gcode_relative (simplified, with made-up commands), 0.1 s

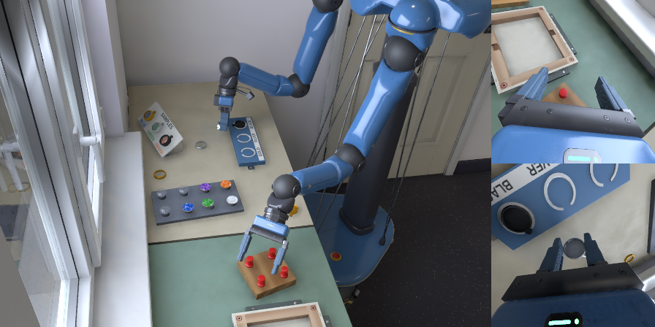R 485 -180 69, 18 23 -96, 47 84 29, 41. L 671 490 119, 61 52 -60, 65 -76 0, 90. Base. Camera 1112 1255 1238, -34 -67 -65, -91 42 4

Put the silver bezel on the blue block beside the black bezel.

T1 G91 G1 X-6.9 Y4.7 Z1.3 A5.5 B1.7 C-7.0 S37.2
